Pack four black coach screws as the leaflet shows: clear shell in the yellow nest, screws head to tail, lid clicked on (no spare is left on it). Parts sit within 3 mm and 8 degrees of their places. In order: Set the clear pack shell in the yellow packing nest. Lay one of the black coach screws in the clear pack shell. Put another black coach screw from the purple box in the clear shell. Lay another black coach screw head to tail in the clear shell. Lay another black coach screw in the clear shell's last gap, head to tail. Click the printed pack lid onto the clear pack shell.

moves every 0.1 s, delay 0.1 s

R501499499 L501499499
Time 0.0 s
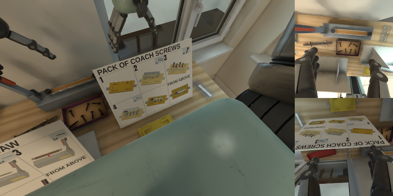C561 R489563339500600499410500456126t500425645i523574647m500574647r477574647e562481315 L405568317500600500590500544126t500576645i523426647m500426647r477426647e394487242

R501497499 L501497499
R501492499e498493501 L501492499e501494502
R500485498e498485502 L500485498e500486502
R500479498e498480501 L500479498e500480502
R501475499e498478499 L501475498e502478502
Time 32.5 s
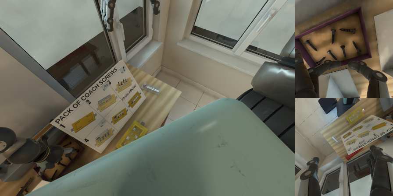C561 R489545339499600500410500456126t500425645i523574647m500574647r477574647e561475306 L398665256496600496586506551014t500518629i523397629m500486631r477397629e359553213

Lt500498499i500502501m500505498r500503502
Lt500498500i500500499m500499500r500499500
Lt500498500i500501501m500503499r500501501
L502499500i500498499m500497501r500498499
L502499501
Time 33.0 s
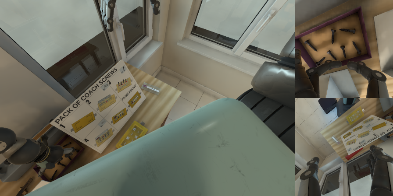C561 R489545339499600500410500456126t500425645i523574647m500574647r477574647e561475306 L398665256496600497586505551010t500516629i523397629m500488630r477398629e359554213

hold
hold
hold
L498506501497504498500
L495513502493509496500e502510513
L495515502493508496500e503512515
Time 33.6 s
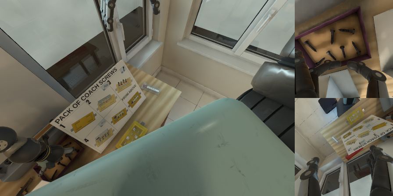C561 R489545339499600500410500456126t500425645i523574647m500574647r477574647e560475306 L398667256497600493588505547012t500516628i523398630m500486630r477397629e359555216

L497515501495505497500e502508513
L499514500e503508511
L501514499499501500500
L501512499
L501508500
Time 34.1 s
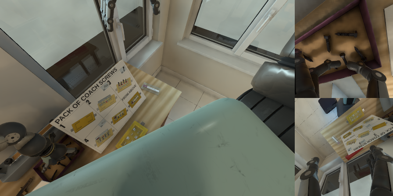C561 R489545339499600500410499456126t500425645i523574647m500574647r477574647e561475306 L396675256500599486591505541012t500516628i523398630m500486630r477397629e360559221

L501504500
hold
hold
hold
L501499499
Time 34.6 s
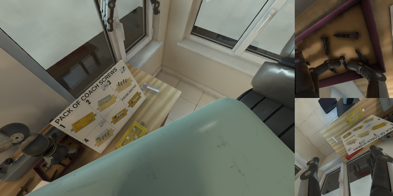C561 R489545339499600500410499456126t500425645i523574647m500574647r477574647e561475306 L396677257500599487591505541012t500516628i523398630m500486630r477397629e360560221

L501500499
L501501499
L501499500t500500501
Lt500500501
hold
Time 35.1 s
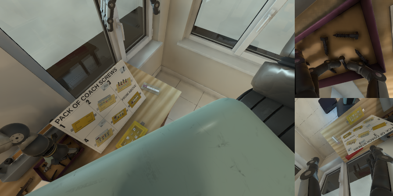C561 R489545339499600500410499456126t500425645i523574647m500574647r477574647e560475306 L396677257500599487591505541012t500516628i523398630m500486630r477397629e360560221

hold
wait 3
L501500499t500496500m500504500
Lt500495500m500505500
hold
Lt500496500m500505500
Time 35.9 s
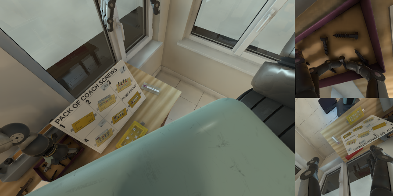C561 R489545339499600500410499456126t500425645i523574647m500574647r477574647e560475306 L396677257500599487591505541005t500512629i523398630m500489631r477397629e360560221

Lt500501500m500501499
Lt500500499i500502502m500503498r500503502
L501498499i500504503r500505504
L501496499t500498499i500505504m500504498r500505504
L501489500m500503499r500506505
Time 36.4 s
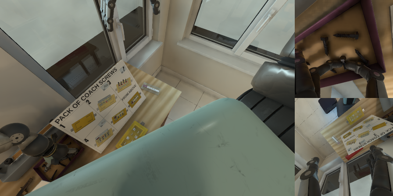C561 R489545339499600500410499456126t500425645i523574647m500574647r477574647e561475306 L396677256500599487591505541003t500512628i523401632m500491630r477401632e360560221

L501483500i500505504r500506505
L501479500i500505504r500506505
L501478499r500504502
L501484499m500502499r500501500
Lr500499499
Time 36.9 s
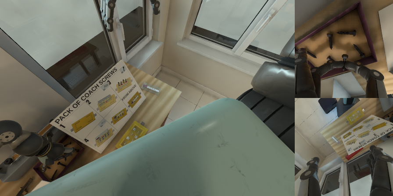C561 R489545339499600500410499456126t500425645i523574647m500574647r477574647e560475306 L396667257500599487591505541002t500512628i523407637m500492630r477408638e359556217

Lr500501501
L501499500
hold
L501491500500494501500
L501481500500487502500
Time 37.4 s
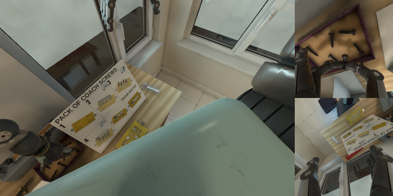C561 R489545339500600500410500456126t500425645i523574647m500574647r477574647e561475306 L396666256500599487591505542002t500512628i523408638m500492630r477409639e359555217

L501469501499477502500r500500499
L501459502499468503500
Re497500501 L500451503498464504500r500500499e500474495
L500444504497464504500e500464498
L500438505497466504500e503461499
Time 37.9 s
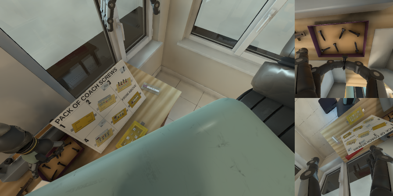C561 R489545339500600500410500456126t500425645i523574647m500574647r477574647e561475306 L396646258502599486556510582002t500512628i523408638m500492630r477410638e359544212

L501436505497468504500r500500501e506455499
L506439506496468504500e509450504
L512439508496464504500e513449507
L521448511496462503500e515454511
L531461514496462503500e515461517
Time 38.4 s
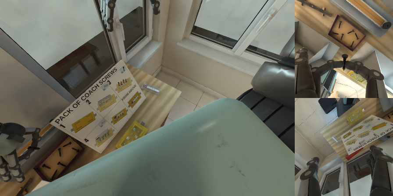C561 R489545339500600500410500456126t500425645i523574647m500574647r477574647e560475306 L401610263506598484487517598002t500512628i523408638m500492630r477410639e364519212

L542475516496462502500e514472526
L550490518497463502500r500500499e510483532
L554503519497464501500
L558512519498465500500
L558520518499467499500r500499500
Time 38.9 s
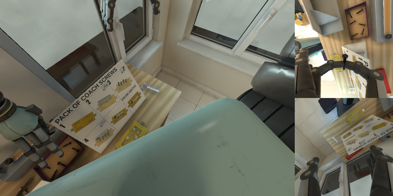C561 R489545339500600500410500456126t500425645i523574647m500574647r477574647e560475306 L424606272513598485431520570002t500512628i523408638m500492630r477411639e370511231

L556526517500468499500
L554531516500468498500
L552535515500468498500
L549539514501469498500e519528549
L546542513501470497500e522534546
